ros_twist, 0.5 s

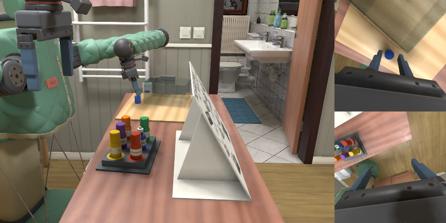R 557 -684 318, 0 0 -100, 0 -100 0, 110. L 489 109 65, 25 12 -96, 42 -91 0, 43. Camera 882 -1206 453, -18 93 -34, 98 19 1

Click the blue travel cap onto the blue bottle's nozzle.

right_twist: {linear: {x: 0.000, y: 0.000, z: 0.000}, angular: {x: 0.00, y: 0.00, z: 0.00}}
right_gripper: {position: 0.110}
left_twist: {linear: {x: 0.001, y: 0.001, z: -0.043}, angular: {x: -0.01, y: 0.00, z: 0.00}}
left_gripper: {position: 0.043}
